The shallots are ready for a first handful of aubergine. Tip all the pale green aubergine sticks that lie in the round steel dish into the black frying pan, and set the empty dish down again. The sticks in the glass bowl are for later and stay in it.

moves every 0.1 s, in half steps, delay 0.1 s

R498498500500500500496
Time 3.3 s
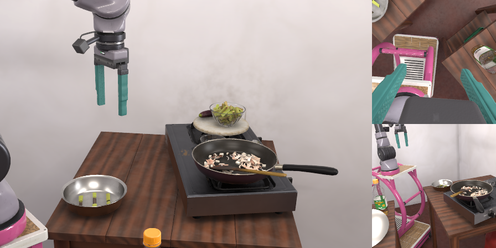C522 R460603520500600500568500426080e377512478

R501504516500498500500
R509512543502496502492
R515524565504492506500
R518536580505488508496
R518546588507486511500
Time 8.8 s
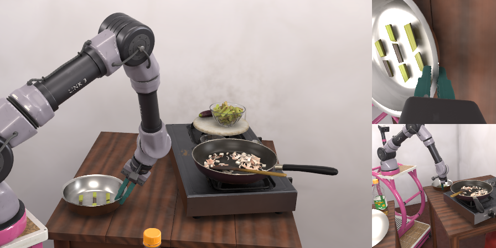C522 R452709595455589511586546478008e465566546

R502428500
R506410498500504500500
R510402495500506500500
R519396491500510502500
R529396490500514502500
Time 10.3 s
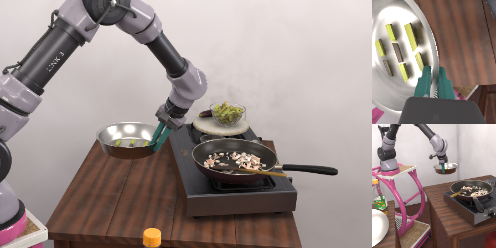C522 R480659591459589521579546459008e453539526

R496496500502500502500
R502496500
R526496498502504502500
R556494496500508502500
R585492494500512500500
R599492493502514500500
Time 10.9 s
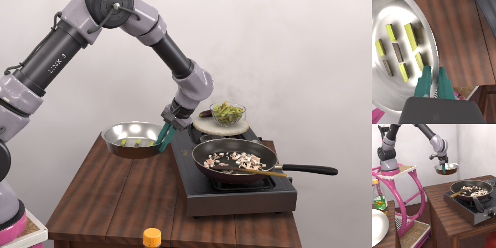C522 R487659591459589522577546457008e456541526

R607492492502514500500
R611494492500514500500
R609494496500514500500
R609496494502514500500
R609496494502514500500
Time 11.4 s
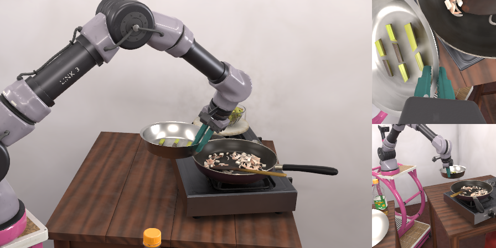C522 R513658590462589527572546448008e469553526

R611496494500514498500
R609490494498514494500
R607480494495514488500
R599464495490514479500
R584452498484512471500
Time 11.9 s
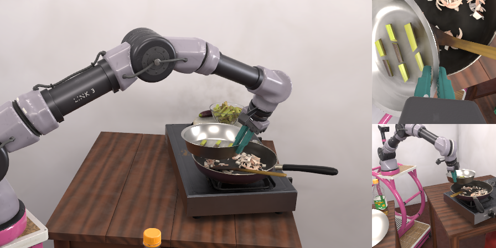C522 R546656588470591530565542437008e481572527

R566444501482508469500
R552444502480506468500
R540446505480506468500
R531446508480506466500
R523450512478506466500
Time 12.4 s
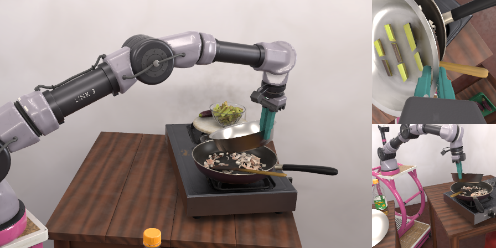C522 R564644587499599514567512427008e478575535

R517456515478504468500
R509466519478504470500
R503474520478504470500
R492480523478502468500
R484484525476502468500
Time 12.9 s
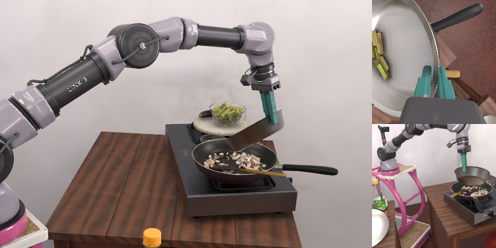C522 R570635591528596493562477425008e468570546

R474490528476500470500
R468494530476500470500
R460494531478500468500
R453496533476500470500
R451494532476500470500
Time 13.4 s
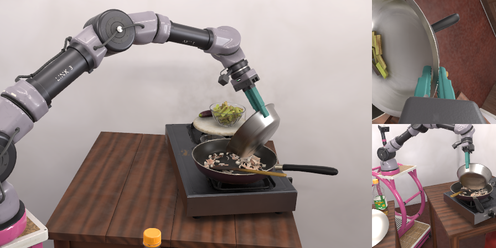C522 R564633599554580474549445433008e450566561

R451492534478500470500
R451490532478500472500
R456490531480500474500
R458490529482500477500
R460488527482500477500
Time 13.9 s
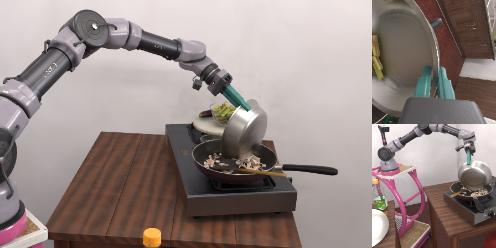C522 R552632608572556459531421447008e432571576

R460490527482500477500
R462492527484500479500
R462494527484500479500
R462496527484500477500
R462496527484500477500
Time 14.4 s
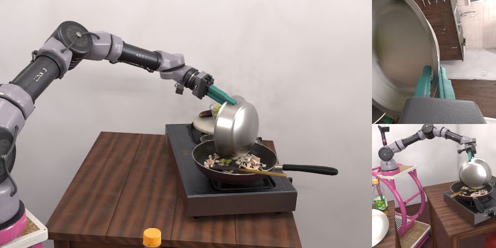C522 R542631616582533452514409461008e419582585

R466492524484500477500
R471488518484500477500
R475484516484500479500
R479482514484500479500
R483482511485500481500
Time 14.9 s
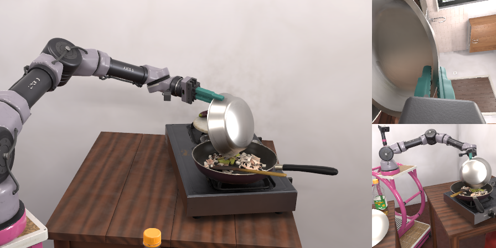C522 R533629622586508449494403475008e410595591

R490488503
R496494500496500496500
hold
hold
R498494496500500498500
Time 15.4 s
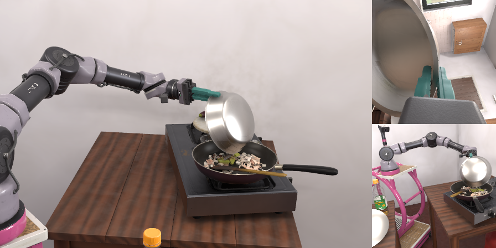C522 R531627624586497449486403482008e408601593

hold
R498496498500500498500
R498496498
hold
hold
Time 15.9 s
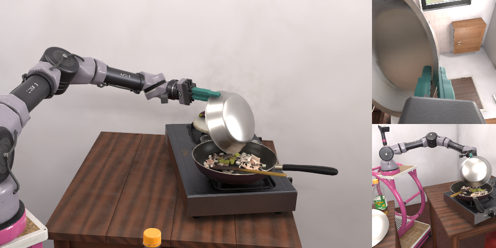C522 R531627624586496449486403482008e408601593

hold
hold
hold
hold
hold
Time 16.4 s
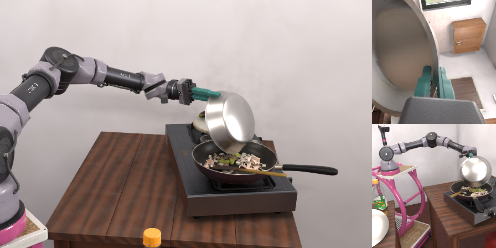C522 R531627624586496449486403482008e408601593

hold
hold
hold
R513480487506500506500
R526464476513500515500
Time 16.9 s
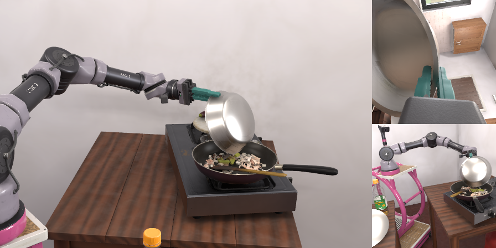C522 R531627624586496449486403482008e408601593

R533454464518498523500
R531460460522496528500
R520464453522496528500
R499474454522494528500
R477484456522492530500
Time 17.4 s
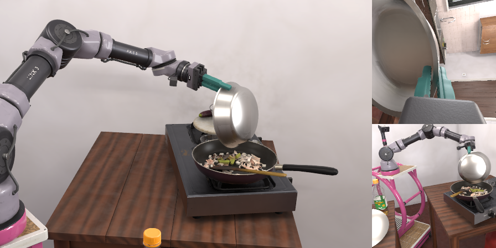C522 R538619616585520452505405468008e412578585

R459492457520490530500
R443502460520490530500
R431508461520488530500
R422512464518488529500e472408424
R414516466516488529500e474416420
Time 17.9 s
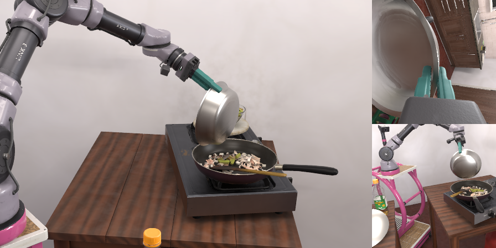C522 R527618604578554468536420452008e407548568

R408520467516486531500e480422416
R402520471516486531500
R399518476514486531500
R397518480514486531500
R397520482514486533500
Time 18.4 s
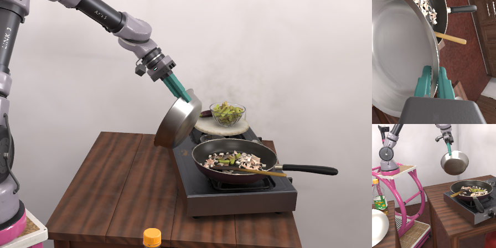C522 R503624596562577487563441449008e401528545

R399520484512484533500
R403522489510484533500
R404526493510484533500
R408532497508486533500
R414538498507486535500
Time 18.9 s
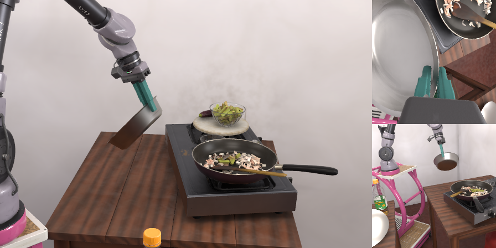C522 R476631593537593503584469455008e402519526

R424548502507486537500
R432558503507486537500
R444572504505486535500
R456582505503488534500
R469594506503488536500
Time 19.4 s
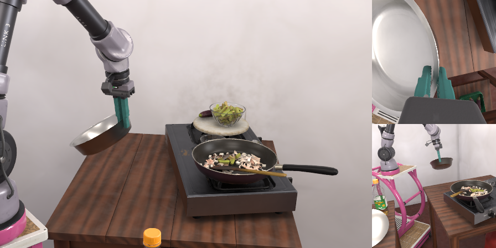C522 R456645593505599512594499466008e409519526

R483600507503490538500
R498604506503492538500
R504606506501492534500
R502606504502494532500e611590550
R498606504502496530500e601596544
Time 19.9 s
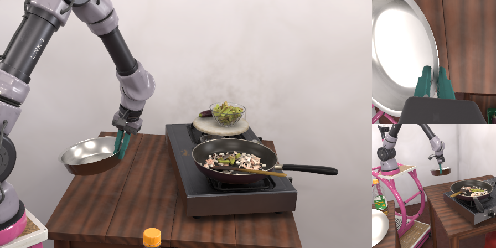C522 R452672595472595512592530475008e434535540

R498604502502498522500e588592537
R498598500501498512500e570586531
R496582500502500506500e550570526
R498568498
R498548498
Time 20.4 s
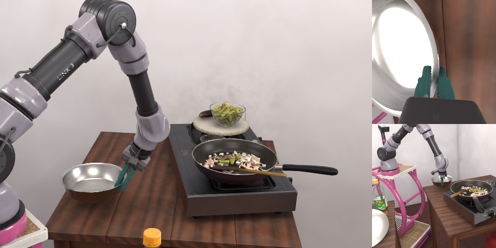C522 R452700595456589511586546478008e455557550

R498534500
R498524500
R498516498
R500506500
hold
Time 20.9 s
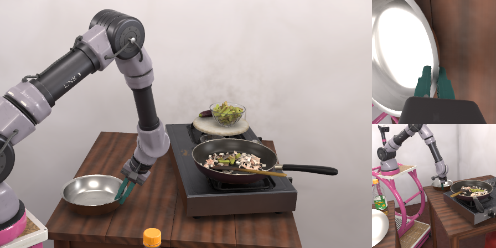C522 R452710595456589512586546478008e459565552

R498498498498500500500
hold
hold
R498500498500500500532
hold
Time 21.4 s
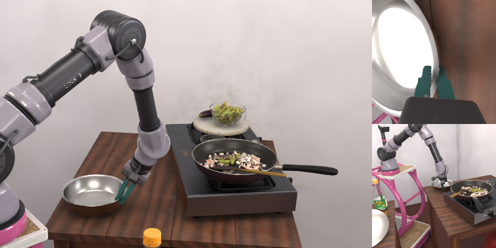C522 R452710595455589512586546478008e460565552

hold
hold
hold
R498498500
R500494500
R508476497
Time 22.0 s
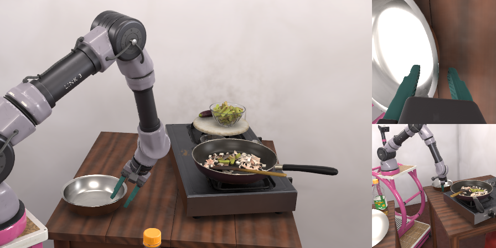C522 R452710595455589512586546478040e460565552

R519452493
R527428492
R531410492
R529398492
R525396492
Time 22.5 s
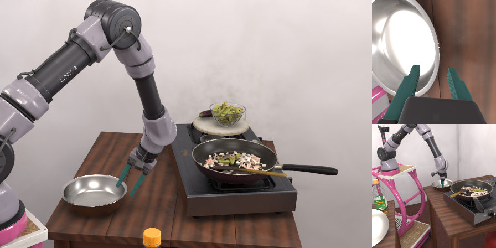C522 R458696594456589512586546478040e456556547

R517408493e466450475
R508426497
R500458500
R500484500
hold
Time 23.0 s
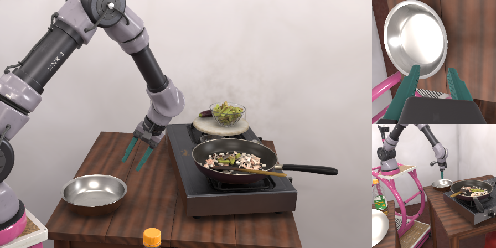C522 R462675593456589512586546478040e449543540

hold
hold
hold
hold
hold
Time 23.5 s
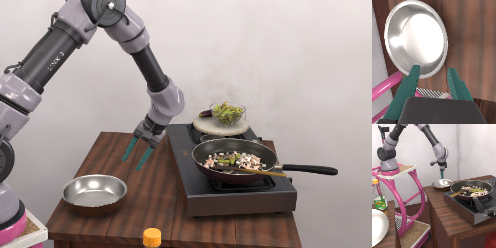C522 R462675593455589512586546478040e449543540

hold
hold
hold
hold
hold
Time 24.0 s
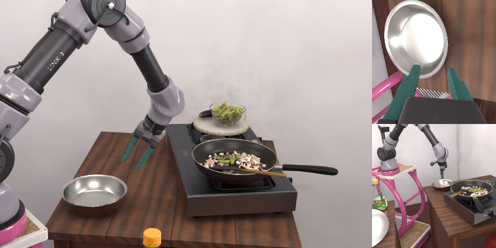C522 R462675593455589512586546478040e449543540

done
